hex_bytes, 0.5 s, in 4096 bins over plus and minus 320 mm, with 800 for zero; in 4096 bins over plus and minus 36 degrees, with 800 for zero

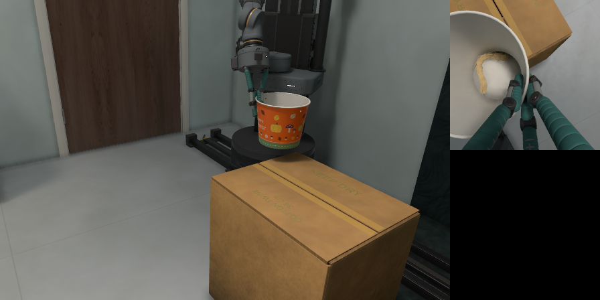R 110 337 1083, 8 91 -42, -69 -25 -68, 6. Base. Camera 933, 1 40 92, 100 -3 0

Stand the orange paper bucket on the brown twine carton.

A0592599985B857725FFC800800800
